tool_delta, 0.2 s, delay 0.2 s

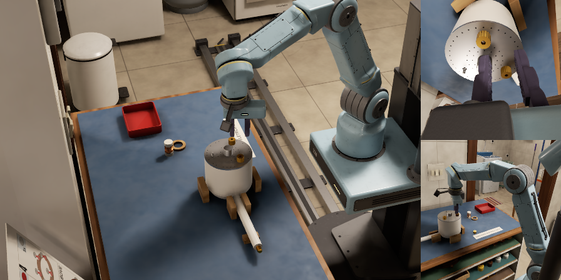R 28 1105 1413, 0 100 0, 100 0 -2, 26. Camera 2172, -2 62 78, 100 3 0

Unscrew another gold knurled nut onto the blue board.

R455500501500500585500
